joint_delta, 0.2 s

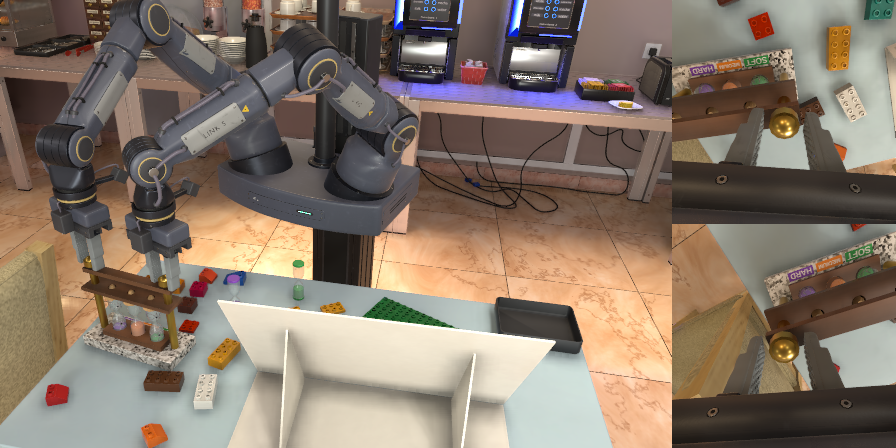R joints -11 54 -9 69 -15 60 20, 594 -160 179, 0 0 -100, 12 99 0, 35. L joints -20 62 3 64 -24 64 28, 574 3 179, 0 0 -100, 12 99 0, 35. Torso joints 525. Base. Camera 1158 632 742, -78 -39 -48, -46 89 3

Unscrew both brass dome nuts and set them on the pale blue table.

R465506435501561494750500 L528503555499448512241500 B500500500
